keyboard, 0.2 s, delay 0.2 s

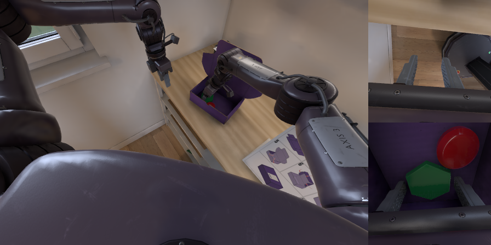R 136 609 494, -18 97 16, -68 0 -73, 81. L -85 438 440, 10 99 -3, 57 -8 -82, 40. Base. Camera 630, 0 89 47, 100 0 0

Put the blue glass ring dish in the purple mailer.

R> d6 r46 s13 q2 l1
